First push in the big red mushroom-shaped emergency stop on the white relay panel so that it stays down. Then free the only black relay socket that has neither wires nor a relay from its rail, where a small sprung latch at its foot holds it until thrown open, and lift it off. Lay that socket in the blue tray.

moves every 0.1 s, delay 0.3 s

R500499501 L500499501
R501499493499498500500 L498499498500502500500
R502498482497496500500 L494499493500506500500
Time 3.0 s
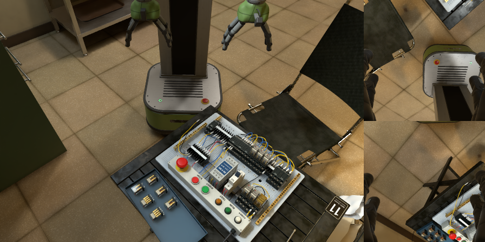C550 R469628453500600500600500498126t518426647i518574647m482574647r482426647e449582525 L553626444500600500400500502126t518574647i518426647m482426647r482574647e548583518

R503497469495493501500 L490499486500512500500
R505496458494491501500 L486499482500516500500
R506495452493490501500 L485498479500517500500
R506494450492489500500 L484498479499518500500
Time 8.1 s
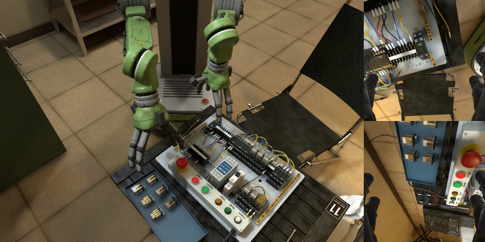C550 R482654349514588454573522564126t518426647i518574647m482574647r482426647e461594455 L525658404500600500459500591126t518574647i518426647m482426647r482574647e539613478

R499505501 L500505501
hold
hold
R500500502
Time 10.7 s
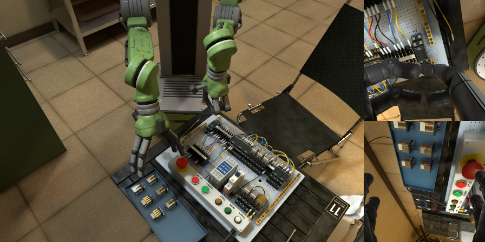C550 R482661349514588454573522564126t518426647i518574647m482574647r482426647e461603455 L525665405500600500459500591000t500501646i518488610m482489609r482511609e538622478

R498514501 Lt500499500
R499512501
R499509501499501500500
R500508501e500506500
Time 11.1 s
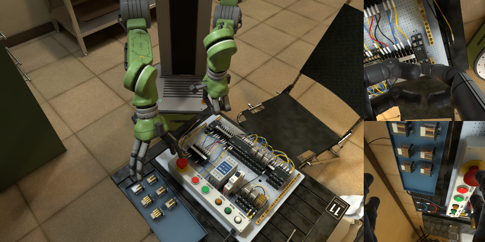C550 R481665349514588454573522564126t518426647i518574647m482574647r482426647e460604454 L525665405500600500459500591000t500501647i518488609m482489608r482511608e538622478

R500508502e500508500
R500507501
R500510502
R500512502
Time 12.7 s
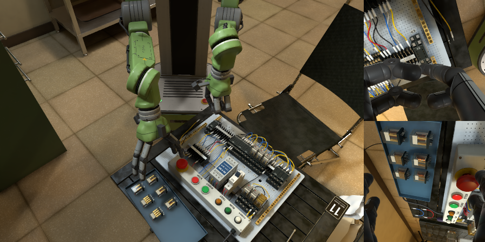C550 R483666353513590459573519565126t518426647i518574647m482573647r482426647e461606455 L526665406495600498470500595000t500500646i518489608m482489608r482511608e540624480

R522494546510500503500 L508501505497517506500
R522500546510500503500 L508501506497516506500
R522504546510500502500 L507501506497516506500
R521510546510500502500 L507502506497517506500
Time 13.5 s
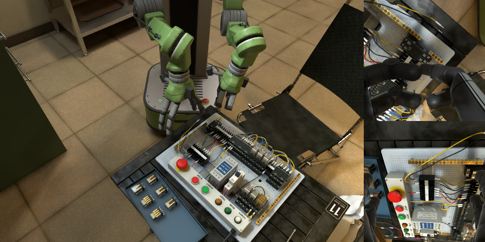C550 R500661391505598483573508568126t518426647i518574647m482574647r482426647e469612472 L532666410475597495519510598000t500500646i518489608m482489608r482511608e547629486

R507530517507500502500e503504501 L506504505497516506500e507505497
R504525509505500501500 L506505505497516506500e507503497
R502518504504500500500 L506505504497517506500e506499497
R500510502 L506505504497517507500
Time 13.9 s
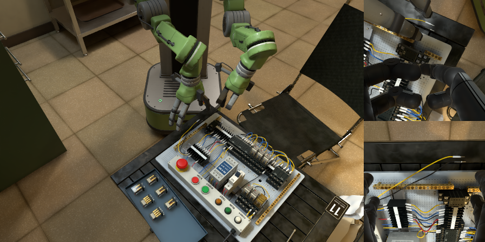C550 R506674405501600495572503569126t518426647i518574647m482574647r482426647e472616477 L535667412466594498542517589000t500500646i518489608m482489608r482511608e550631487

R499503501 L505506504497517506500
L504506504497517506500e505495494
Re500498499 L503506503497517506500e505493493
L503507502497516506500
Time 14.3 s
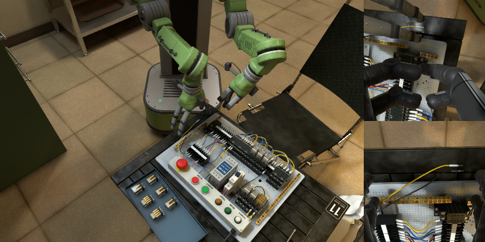C550 R507681406500600500572500569126t518426647i518574647m482574647r482426647e473616476 L537670414457590504560526575000t500500646i518489608m482489608r482511608e553631486

L503508502497516506500
L503508501497517506500
Re501523498 L502508502497517506500e504488489
L500508501497516506500e503486489
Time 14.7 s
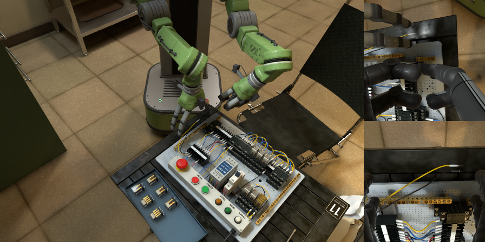C550 R507681406500600500572500570126t518426647i518574647m482574647r482426647e473616476 L539673415451586511574535557000t500500646i518489608m482489608r482511608e555630484

L500508501496516506500e503490487
L500508499497514505500
L500511500498509503500
L499511499499505501500
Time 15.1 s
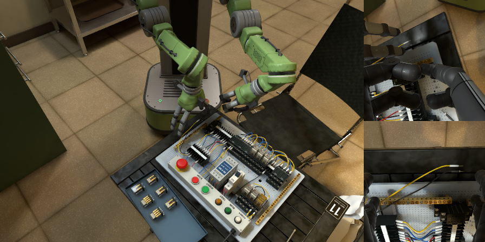C550 R507681406500600499572500570126t518426647i518574647m482574647r482426647e473622476 L540677416446582520582545535000t500500646i518489608m482489608r482511608e557626479

L498511498
L498507499
hold
hold
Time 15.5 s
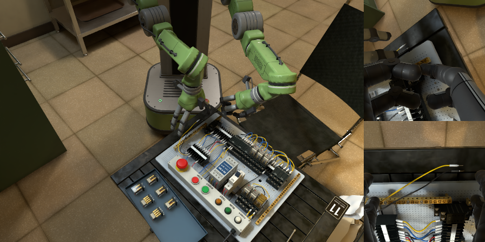C550 R507681406500600500572500570126t518426647i518574647m482574647r482426647e473622476 L540681415446580525584549524000t500500646i518489608m482489608r482511608e558625475

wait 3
R499500500 L499499500
hold
L499499501
hold
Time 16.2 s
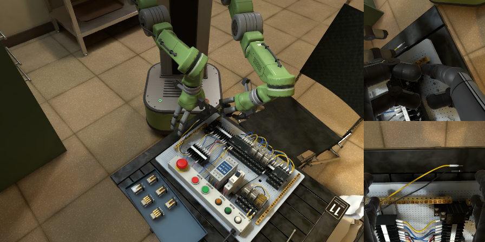C550 R507681406500600500572500570126t518426647i518574647m482574647r482426647e473622476 L539683415446580525584549524000t500500646i518489608m482489608r482511608e557626475

hold
R500505498 L501503499499500500500
R499512496500500501500 L502507498
R497514495 L501508498
R497513496 L498507498
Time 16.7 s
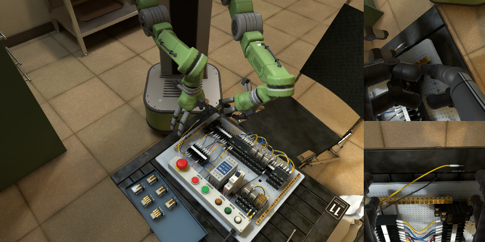C550 R506681406500600500572500570126t518426647i518574647m482574647r482426647e473622476 L539683415446580525584549524000t500500646i518489608m482489608r482511608e557626475

R497511499 L495508497
R498510501 L495507496
R499509501 L496505497
R500508501 L496503498
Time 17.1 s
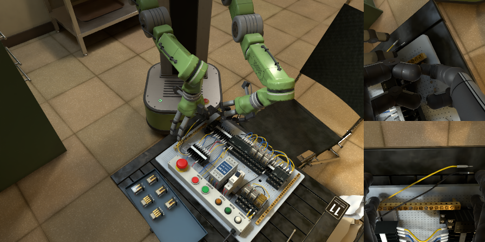C550 R506687404499600500572501570126t518426647i518574647m482574647r482426647e473622474 L539686414446580525584549524000t500500646i518489608m482489608r482511608e558628473

R499507501 L496502498
R499509501 L496501497
Rm500498501 L496500496
L495500496t500501501
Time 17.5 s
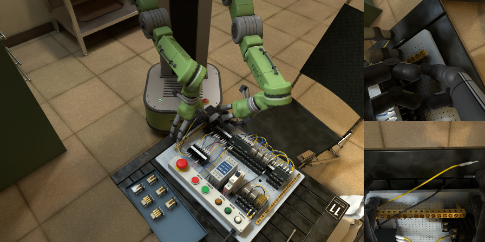C550 R506690404500600500572500569126t518426647i518574647m482575646r482425646e473623474 L538689412446580525584549524000t500500646i518489608m482489608r482511608e557628472

Rm500497501 L495501496
Rr500502501 L494501496499499501500
R500508502m500496502 L494501497497499503500t498499499
L495501498495499505500
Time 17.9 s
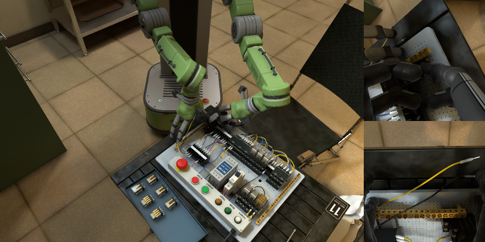C550 R506690404501600499572500570126t518426647i518574647m482576646r482425646e473623474 L537689411446581525584549523000t501501647i518489608m482489608r482511608e557627470

Rr500505502 L495502498493500507500t497497499
L495501498493500508500t497497498
Rr500506503 L495500498494499507500t496496498
R499509504r500507503 L494499497494499506500t496498498
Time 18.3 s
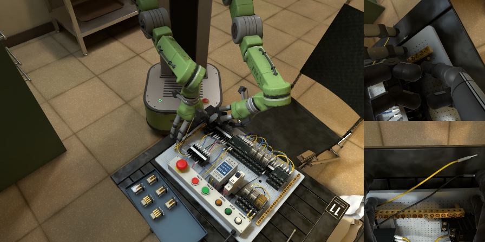C550 R506690403501600499572500570126t518426647i518574647m482575646r482423645e473623473 L536689410443580521582552522000t502502648i518489608m482489608r482511608e557628471

Rr500508503 L494498497494500506500t496496497
Rr500509503 L494496497494500506500t496494496
L494495497495500506500t496495497
Rr500509503 L495494496495499505500t496494496
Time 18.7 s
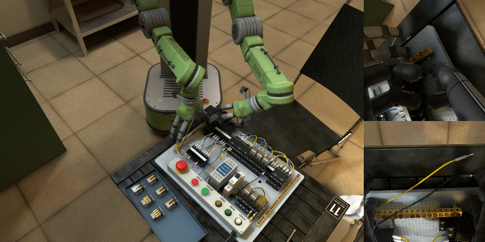C550 R506690403502600500572499569126t518426647i518574647m482573647r482422645e473623473 L536688410437576515577561517000t501503649i518489608m482489608r482511608e558631475

Rm500499500r500509504 L495493496495499505500t497495496
Rm500501500r500509504 L495492496495500505500t497493495
Rm500501500r500510504 L496493496495500505500
R499509505 L497494496495499504500t497492495
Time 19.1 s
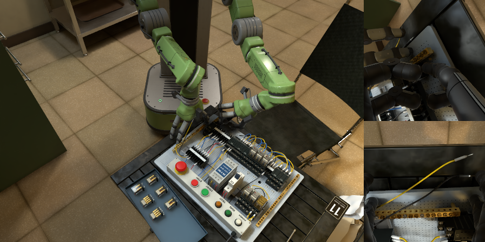C550 R506690403502600499572499569126t518426647i518574647m482573647r482424646e473623473 L535688409432572511573567513000t500504649i518489608m482489608r482511608e559633477

Rr500511504 L498493496495499505500t497493495
Rr500511504 L498493496495500505500
Rr500511504 L497496497495500504500t497495497
Rr500511503 L498498500496500504500t499499500
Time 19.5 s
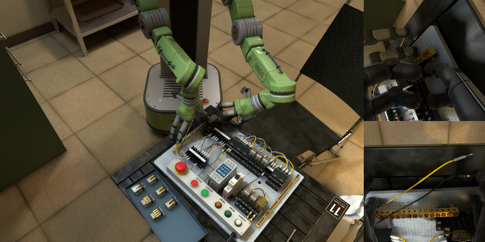C550 R506690403502600499572499569126t518426647i518574647m482574647r482424646e473623473 L534687409428569507570571510004t500509649i518489608m482489608r482511608e559634479

Rm500499500r500511503 Lt500500501
Lt501501501
Lt501501501
Rm500497501
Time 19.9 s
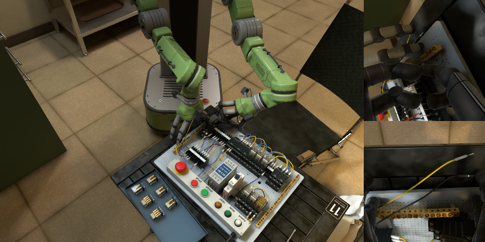C550 R506690403501600499572500569126t518426647i518574647m482575646r482426647e473623473 L533685408424565503565576506000t499501646i518489608m482489608r482511608e560635480

Lt500498500
Rm500496502
Rm500495502r500509503 L502499502
Rm500495503 L504499504
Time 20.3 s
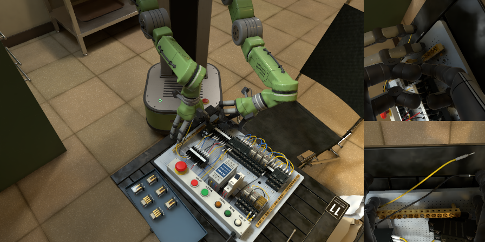C550 R506690403500600498573501569126t518426647i518574647m482576645r482427646e473623473 L533685408424565502565576505000t500502647i518489608m482489608r482511608e560635480

R499505505m500494503 L509498509
R499499505r500508504 L516496515
R499491504t500506500i500495500m500491501r500508501 L524490520498499496500
R499481502t500511500i500489500m500488500r500511499 L532481523496496491500
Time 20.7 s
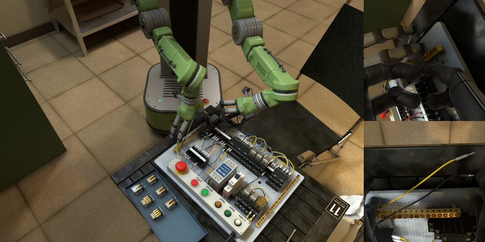C550 R506690403500600498573501569126t518426647i518574647m482577645r482427647e473623474 L534685409424565503565576506000t500500647i518489608m482489608r482511608e560635481

R500475500498499500500t500511500i500489500m500490499 L535472522494494487500
R500477500494500498500t500509499i500489499m500490499r500507498 L535465516494493485500
R499482500489500497500t500507500i500489500m500489500r500510500 L533460509494493484500
R499486501485500497500t500506500i500489500m500488500r500512500 L532458503494494485500
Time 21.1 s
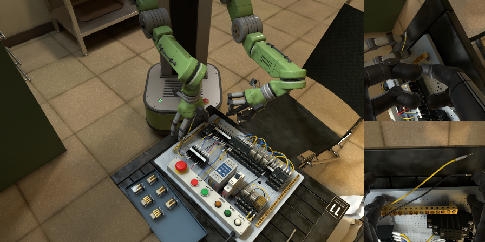C550 R506686404500600500572500569120t518432647i518568647m482566648r482436648e473622474 L545681416428569498569572505000t500500647i518489608m482489608r482511608e561636489

R499488501483500496500t500506500i500488500m500488500r500512500 L531457499494494485500
R499488500483500496500t500507500i500489500m500490500r500505500 L530456497494493485500
R499488500482500496500t500508500i500496500m500495500r500505500 L529456495493493484500
R499489500482500496500t500508500i500496500m500497500r500504500 L528456493493493484500
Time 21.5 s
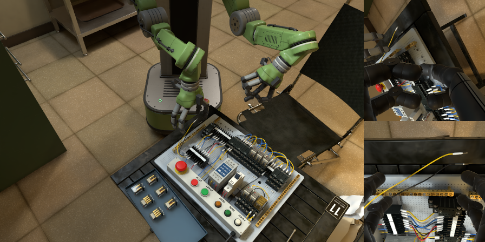C550 R506678403503599485572508569095t518443647i518554647m482553647r482448647e470626481 L560665421446583484583556507000t500500647i518489608m482489608r482511608e561633497

R499489499482500496500t500501500i500493500m500494500r500507500 L528456492494493485500
R499489498482500495500t500516499i500470495m500470495r500529495 L528457491494493485500
R499490498482500495500t500502500i500500499m500500499r500500499 L528458490493493485500
R499490497482500496500t500503500i500503500m500502500r500498500 L528458489493493484500
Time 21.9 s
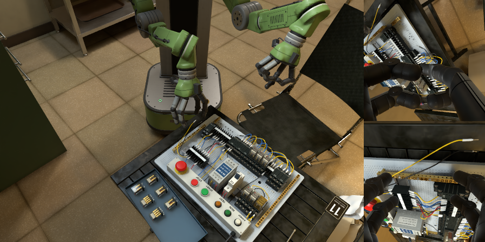C550 R506673402509591460573521565077t518452647i518545647m482544647r482455647e465635493 L573647418468590471592537512000t500500647i518489608m482489608r482511608e562627496

R499491495482500496500t500496500i500515502m500515502r500486502 L528458489493493484500
R499492494482500496500 L528458488493493484500
R499494494484500496500m500505500 L525462489494494486500
R499496495487500496500r500498500 L520468491495495488500
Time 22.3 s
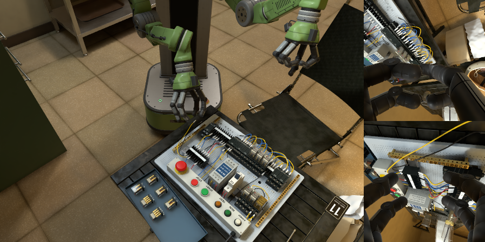C550 R506668400515577438575532558061t518458647i518535646m482535646r482464646e461641504 L586629413492592461597517519000t500500647i518489608m482489608r482511608e564620491

R499497495489500497500 L515476493496496491500
R498499497492500498500 L511483495497497493500
R499499498495500499500 L507489497498498496500
R499499499 Le493486514
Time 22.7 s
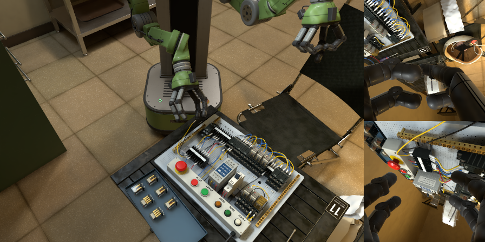C550 R506665397519560422577540550069t518457646i518542647m482543647r482458647e457645511 L598613408514587454596499527000t500500647i518489608m482489608r482511608e567616484

L500498501499499499500
hold
hold
hold
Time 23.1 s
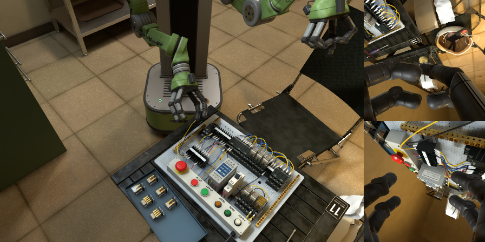C550 R506664395520553418578542546069t518457646i518543647m482543646r482457647e456646513 L602608407521585452595494530000t500500647i518489608m482489608r482511608e568614481

R499499500499500500500
R498497498497499503500
R496494493493499508500
R495489487489498513500e502496497
R495484483484496519500
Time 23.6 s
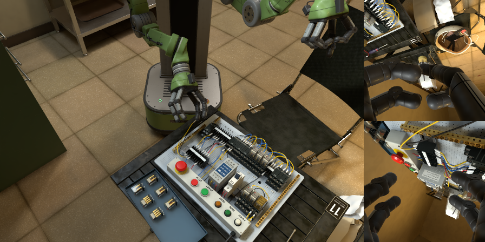C550 R506664395520553417578543546069t518457646i518543647m482543646r482457647e456646513 L602608407522585451595493531000t500500647i518489608m482489608r482511608e568615481

R498478482480493524500
R504475483476490530500
R513471486474487534500
R523466490472484537500
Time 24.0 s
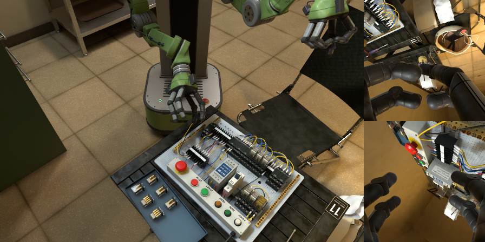C550 R504660390514542411566563541070t518457646i518543647m482543646r482457647e457645512 L602608407521585451595494531000t500500647i518489608m482489608r482511608e568615481

R530464496470481539500
R536466501470479540500
R540473507472477541500
R542485513475475542500
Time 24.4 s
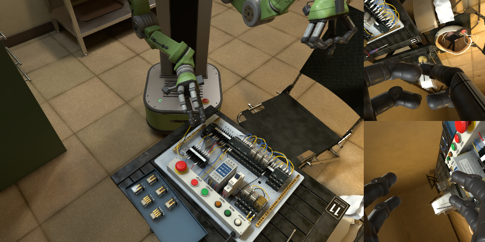C550 R509647383519514403520596518070t518457646i518543647m482543646r482457647e458645510 L602608407521585451595494531000t500500647i518489608m482489608r482511608e568615481

R539500519478474543500e500458494
R537516526481472547500e499474495
R538537533484467556500
R528556535489467561500
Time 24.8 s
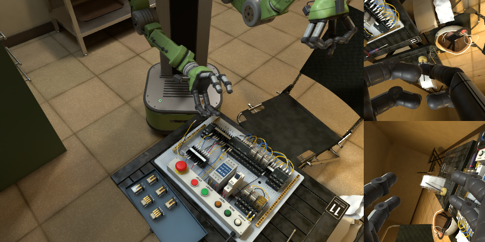C550 R527636385547495412465591477070t518457646i518543647m482543646r482457647e459636507 L602608407521585451595494531000t500500647i518489608m482489608r482511608e568615481

R505568529495473555500
R482554515499483540500
R467543502502491530500
R461535495503496523500
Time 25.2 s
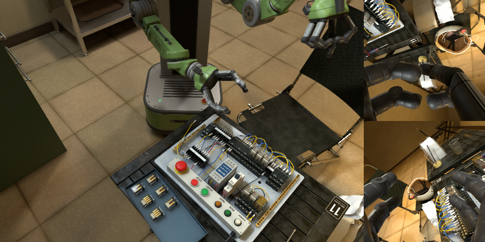C550 R540646396573515433436549441070t518457646i518543647m482543646r482457647e459628506 L602608407522585451595494531000t500500647i518489608m482489608r482511608e568615481

R466523494503499516500
R478513496502501510500
R490505499
R497500500
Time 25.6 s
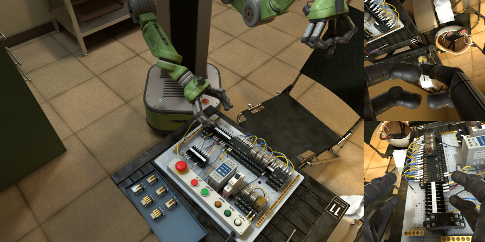C550 R528668399568550446431517429070t518457646i518543647m482543646r482457647e457624503 L602608407521585451595494531000t500500647i518489608m482489608r482511608e568615481

hold
hold
R501503501
R502508501
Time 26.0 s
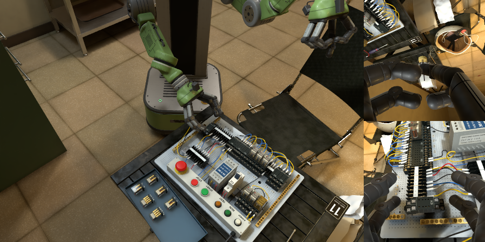C550 R522672398563557446429512430070t518457646i518543647m482543646r482457647e457623503 L602608407521585451595494531000t500500647i518489608m482489608r482511608e568615481

R502513502
R501515502501500500500
R501514501
R500510501
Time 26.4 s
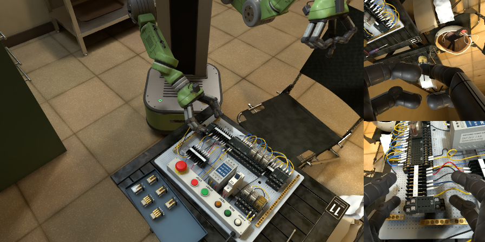C550 R523674398563557446429512430070t518457646i518543647m482543646r482457647e457623502 L602608407522585451595494531000t500500647i518489608m482489608r482511608e568615481

R500507501
R499504500
R499502500
hold
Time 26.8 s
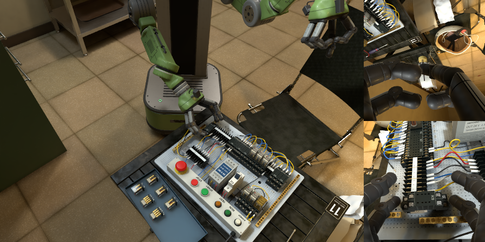C550 R523680398562557447429513430070t518457646i518543647m482543646r482457647e458625501 L602608407521585451595494531000t500500647i518489608m482489608r482511608e568615481

R500499501
Rt500503500i500497500m500497500r500503500
Rt500509500i500492500m500491500r500508500
Rt500512500i500488500m500488500r500512500
Rt500512500i500488500m500488500r500512500
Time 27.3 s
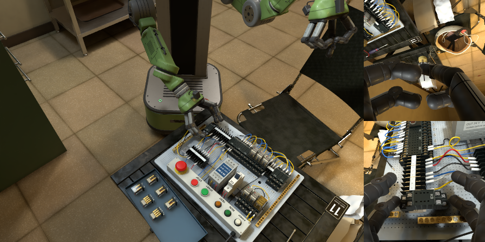C550 R523681398562557447429513430070t518457646i518543647m482543646r482457647e458626501 L602608407521585451595494531000t500500647i518489608m482489608r482511608e568615481

Rt500507500
Rt500501500i500497499m500494499r500506499
Rt500503498i500492497m500486497r500514497
Rt500508497i500486495m500479494r500521494
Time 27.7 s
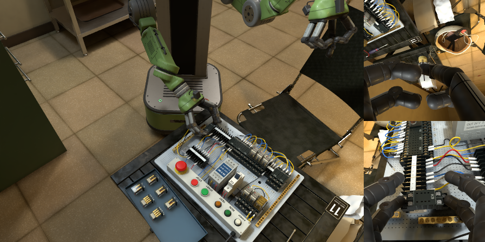C550 R523681398562557447429513430048t518469647i518532647m482536647r482464647e458626501 L602608407522585451595494531000t500500647i518489608m482489608r482511608e568615481

Rt500509497i500486496m500478494r500522494
Ri500492497
Ri500497499
Rt500500501
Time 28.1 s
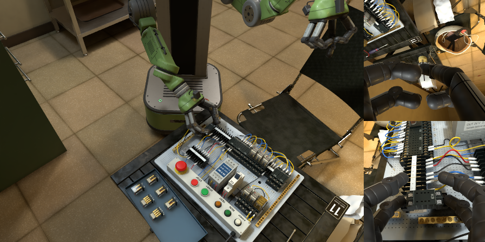C550 R523681398562557447429513430032t518475645i518523644m482535647r482464647e458626501 L602608407521585451595494531000t500500647i518489608m482489608r482511608e568615481

Rt500499500
Ri500501501
hold
hold
hold
hold
Rt500501500
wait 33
R499495501
R499489501
R500481500
R500475500
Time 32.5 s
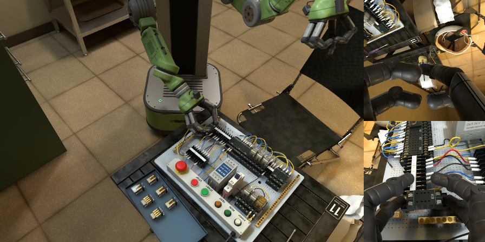C550 R523681398562557447429513430020t518480643i518516643m482535647r482464647e458626501 L602608407521585451595494531000t500500647i518489608m482489608r482511608e568615481

R499467499
R498461497
R497456494499501500500e500493499
R496452490498503500500e501496496
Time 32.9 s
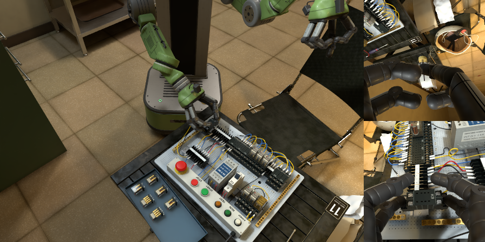C550 R523672398562557447429513430020t518480643i518516643m482535647r482464647e457623502 L602608407521585451595494531000t500500647i518489608m482489608r482511608e568615481

R494452485498504500500
R493452481497504500500
R492454478497505500500
R491457476497505500500
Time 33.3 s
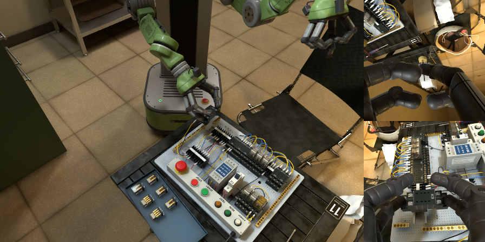C550 R522654394561556444427511432020t518480643i518516643m482535647r482464647e457620502 L602608407521585451595494531000t500500647i518489608m482489608r482511608e568615481

R490459473496505500500
R489461470496505500500
R488463468497506500500
R488464467497506500500
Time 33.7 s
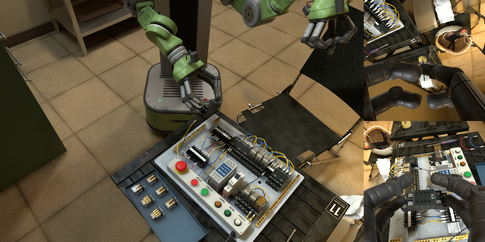C550 R519635384557554438423509437020t518480643i518516643m482535647r482464647e459614496 L602608407521585451595494531000t500500647i518489608m482489608r482511608e568615481

R487466466496505500500
R487468465496505500500
R486470463497505500500
R485471461497505500500
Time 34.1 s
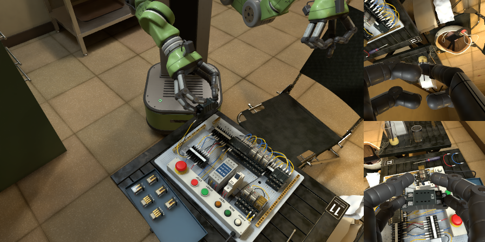C550 R514619369552551431418506443020t518480643i518516643m482535647r482464647e460607486 L602608407522585451595494531000t500500647i518489608m482489608r482511608e568615481

R485474460496506500500
R485476460496506500500
R485478459496505500500
R484480458496505500500
